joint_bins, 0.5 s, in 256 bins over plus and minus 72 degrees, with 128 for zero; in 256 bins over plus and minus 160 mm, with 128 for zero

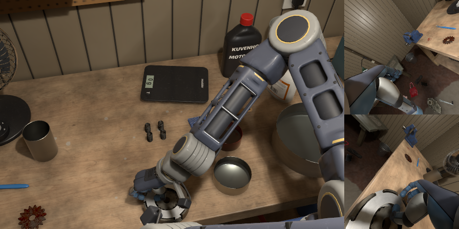R joints 100 76 59 133 37 -42 -102, 517 -399 26, -2 0 -100, 95 -30 -2, 13, tips 15 21 91, 16 56 92, 5 37 53, -9 36 47. L joints -35 16 -1 118 -55 24 81, 630 -101 274, 0 0 -100, -100 0 0, 81, tips 13 10 103, 18 -89 104, 3 -89 105, -11 -90 102. Torso joints 661. Camera 557 51 857, -14 -64 -75, -98 21 0

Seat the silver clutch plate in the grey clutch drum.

128 129 127 127 127 128 128 0 128 127 128 127 129 129 128 128 128 128 128 128 128 128 128 128 128 128 128 255 128 128 128 128 128 128 128 128 128 128 128 128 128
